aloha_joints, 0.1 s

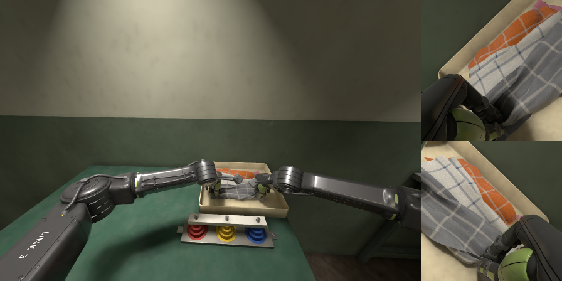R joints 94 48 -103 103 -126 54 -118, 567 -186 832, 7 2 -100, 99 14 8, 0, tips 17 42 125, 22 54 127, 7 53 126, -12 47 122, -28 49 110. L joints 84 19 -89 89 49 -70 68, 574 -5 830, 4 -2 -100, -98 17 -4, 0, tips 16 -39 125, 22 -50 126, 6 -49 125, -13 -47 122, -28 -49 109. Torso joints 305. Base. Camera 115 2 1306, 90 4 -44, 4 -100 0
[1.467, 0.324, -1.560, 1.547, 0.853, -1.218, 1.179, 0.00, 0.016, -0.039, 0.125, 0.022, -0.050, 0.126, 0.006, -0.049, 0.125, -0.013, -0.047, 0.122, -0.028, -0.049, 0.109, 1.638, 0.840, -1.803, 1.799, -2.199, 0.934, -2.060, 0.00, 0.017, 0.042, 0.125, 0.022, 0.054, 0.127, 0.007, 0.053, 0.126, -0.012, 0.047, 0.122, -0.028, 0.049, 0.110, 0.305, 0.000, 0.000, 0.000]

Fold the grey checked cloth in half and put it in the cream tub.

[1.480, 0.321, -1.549, 1.540, 0.870, -1.227, 1.166, 0.00, 0.021, -0.082, 0.101, 0.018, -0.027, 0.114, 0.005, -0.039, 0.119, -0.013, -0.047, 0.122, -0.027, -0.050, 0.109, 1.653, 0.836, -1.795, 1.789, -2.173, 0.943, -2.080, 0.00, 0.021, 0.081, 0.102, 0.019, 0.028, 0.113, 0.005, 0.040, 0.119, -0.012, 0.047, 0.122, -0.028, 0.049, 0.110, 0.305, 0.000, 0.000, 0.000]
